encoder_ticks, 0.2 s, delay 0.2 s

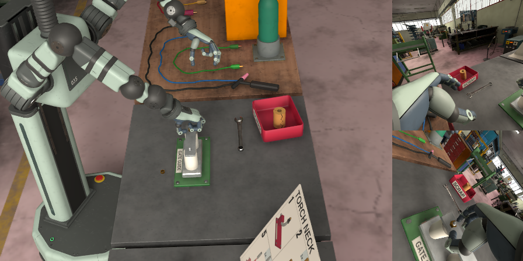R joints 141 -3 3 93 -23 -15 -25, 576 -78 91, 0 1 -100, 75 66 0, 13, tips 14 21 90, 14 58 92, 6 37 62, -8 34 55. L joints 150 49 44 123 39 8 16, 524 155 188, 22 -60 -77, -93 -36 1, 60, tips 13 -3 104, 20 -75 106, 5 -76 106, -9 -34 55. Torso joints 640. Base. Camera 1237 -1260 1247, -36 67 -65, 91 41 -8
3648,2014,2077,3105,1781,1873,1768,13,14,21,90,14,58,92,6,37,62,-8,34,55,3751,2601,2553,3443,2494,2135,2230,60,13,-3,104,20,-75,106,5,-76,106,-9,-34,55,640,0,0,2048

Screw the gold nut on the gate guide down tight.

3647,2008,2083,3103,1785,1875,1775,14,14,22,90,14,58,92,6,37,62,-8,34,56,3751,2601,2553,3442,2494,2135,2230,60,13,-3,104,19,-75,105,5,-76,106,-9,-34,55,640,0,0,2048
